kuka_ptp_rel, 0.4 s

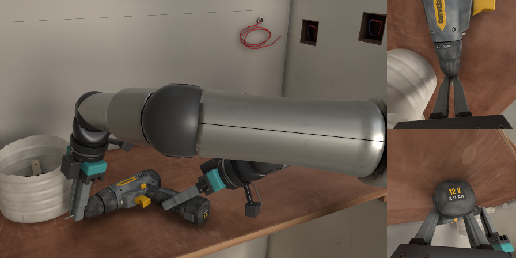R joints 65 -19 -91 71 -157 55 -101, 414 338 799, 55 57 -61, -52 81 28, 46. L joints 104 64 -123 62 92 -65 109, 459 537 804, 15 23 -96, -93 -31 -22, 8. Torso joints 125. Camera -211 594 1251, 83 -40 -39, -43 -90 0

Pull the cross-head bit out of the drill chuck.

R: PTP_REL {A1 0.07, A2 0.38, A3 0.02, A4 0.33, A5 0.08, A6 -0.04, A7 -0.05}
R: GRIP(35.7)
L: PTP_REL {A1 -0.20, A2 0.15, A3 0.21, A4 -0.80, A5 0.26, A6 0.02, A7 -0.96}
L: GRIP(0.0)
